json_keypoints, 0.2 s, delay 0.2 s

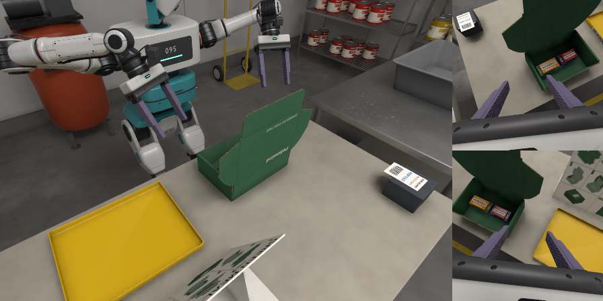R 501 -208 269, 46 21 -86, 33 -94 -5, 89. L 498 237 269, 47 -20 -86, -32 -95 5, 89. Base. Camera 1110 -498 734, -59 48 -65, 63 78 1
{"right": {"points": [445.5, -233.9, 372.5, 483.0, -157.3, 272.1, 519.4, -259.6, 266.5]}, "left": {"points": [441.4, 261.8, 372.3, 480.7, 185.9, 272.1, 515.4, 288.7, 266.7]}, "base": [0.0, 0.0, 0.000]}

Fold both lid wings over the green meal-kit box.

{"right": {"points": [556.5, -248.0, 355.2, 581.3, -165.3, 262.2, 633.4, -229.3, 256.0]}, "left": {"points": [548.5, 296.0, 355.5, 576.2, 214.0, 262.6, 626.3, 279.4, 256.6]}, "base": [-0.2, 0.0, 0.000]}
